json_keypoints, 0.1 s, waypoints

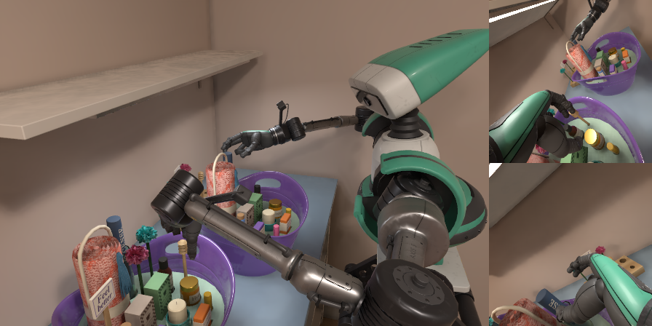R 517 -127 292, 36 88 -32, 93 -38 0, 63, tips 14 8 124, 24 86 126, 6 86 125, -10 40 66, -21 39 60. L 441 339 269, 9 -16 -98, -50 85 -18, 43, tips 15 -18 124, 24 -76 125, 6 -76 125, -10 -40 66, -21 -39 60. Base. Camera 136 889 684, 30 -88 -37, -95 -32 -2
{"right": {"points": [474.1, -232.8, 329.3, 478.5, -111.6, 291.4, 555.7, -143.0, 291.7], "thumb": [14.5, 7.6, 124.3], "index": [23.9, 85.8, 125.8], "middle": [6.1, 86.0, 125.3], "ring": [-9.6, 40.2, 65.9], "little": [-21.3, 38.9, 59.6]}, "left": {"points": [431.1, 358.0, 387.3, 425.7, 366.0, 263.6, 457.0, 312.3, 274.9], "thumb": [14.8, -17.6, 124.4], "index": [23.7, -75.8, 125.0], "middle": [6.1, -75.9, 124.9], "ring": [-10.1, -40.0, 66.1], "little": [-21.5, -38.7, 59.8]}, "base": [0.0, 0.0, 0.000]}

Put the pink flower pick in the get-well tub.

{"right": {"points": [536.4, -248.0, 337.2, 545.9, -138.4, 273.5, 619.5, -179.2, 269.8], "thumb": [14.6, 6.9, 124.3], "index": [23.9, 86.2, 125.7], "middle": [6.1, 86.4, 125.3], "ring": [-9.7, 40.2, 65.8], "little": [-21.2, 39.1, 59.6]}, "left": {"points": [431.8, 358.5, 387.0, 426.9, 365.9, 263.3, 457.9, 313.1, 274.6], "thumb": [14.8, -17.5, 124.4], "index": [23.7, -75.9, 125.0], "middle": [6.0, -75.2, 124.8], "ring": [-10.1, -40.0, 65.6], "little": [-20.4, -38.6, 58.9]}, "base": [0.3, 0.3, 0.000]}
